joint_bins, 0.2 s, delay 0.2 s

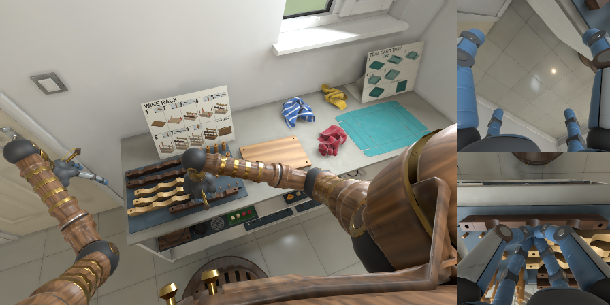R joints 45 36 -101 114 36 -103 23, 467 -20 96, 0 0 -100, 70 71 0, 6, tips 0 -13 180, 13 0 179, 0 13 179, -13 0 180. L joints 17 22 8 91 -3 -113 64, 638 481 124, 0 0 -100, 0 -100 0, 195, tips 0 110 179, 110 0 179, 0 -110 179, -110 0 179. Torso joints 549. Base. Head -18 56. Camera 105 -20 941, 53 -17 -83, -30 -95 0

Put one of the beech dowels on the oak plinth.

131 127 122 124 125 134 125 5 128 128 128 128 128 128 128 128 128 128 128 128 128 128 128 128 128 128 128 255 128 128 128 128 128 128 128 128 128 128 128 128 128 128 128 128 128 128
